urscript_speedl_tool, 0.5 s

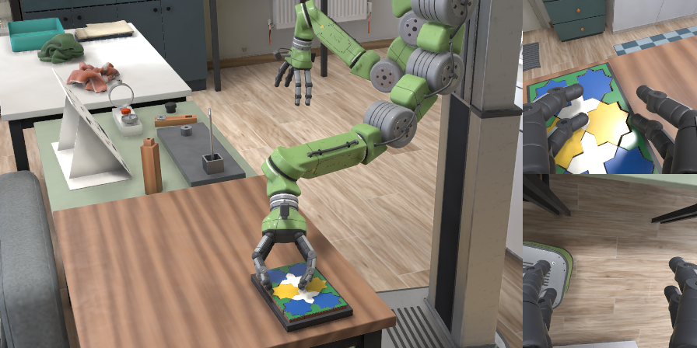R 74 723 2240, -20 98 5, -41 -14 90, 126, tips 18 -74 147, 18 74 147, -18 74 147, -18 -74 147. L 21 797 1253, -2 65 -76, -100 0 3, 58, tips 18 37 147, 18 -37 147, -18 -33 146, -18 33 146. Base. Camera 852, -1 41 91, 100 3 0

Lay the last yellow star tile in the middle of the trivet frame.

speedl(in_tool([0.000, 0.000, 0.000, 0.00, 0.00, 0.00]), a=5) # right
rq_move(0) # right
set_thumb([0.000, 0.000, 0.000]) # right
set_index([0.000, 0.000, 0.000]) # right
set_middle([0.000, 0.000, 0.000]) # right
set_ring([0.000, 0.000, 0.000]) # right
speedl(in_tool([0.015, -0.003, -0.016, 0.00, 0.00, 0.00]), a=5) # left
rq_move(132) # left
set_thumb([0.000, 0.006, 0.000]) # left
set_index([0.000, -0.003, 0.000]) # left
set_middle([0.000, -0.007, 0.001]) # left
set_ring([0.000, 0.008, 0.002]) # left
set_base([0.000, 0.000, 0.000])
